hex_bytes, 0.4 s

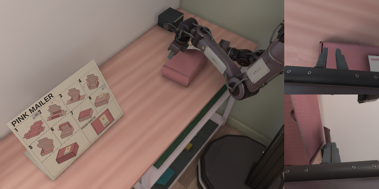R 322 949 1107, -84 11 53, -10 -99 6, 0. L 147 944 1039, -26 95 18, 56 0 83, 20. Base. Camera 1076, 0 77 64, 100 0 0

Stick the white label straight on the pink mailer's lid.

A897C184F800800800FFF8057EB807800800800D1D800800800
